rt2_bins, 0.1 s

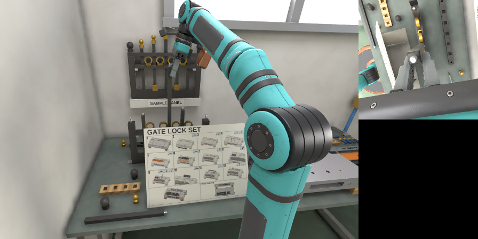R 618 -22 449, 10 29 -95, 94 -34 0, 16. Base. Camera -70 323 615, 78 -44 -44, -47 -88 3

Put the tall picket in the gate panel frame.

0 128 128 121 128 128 128 241 128 128 128
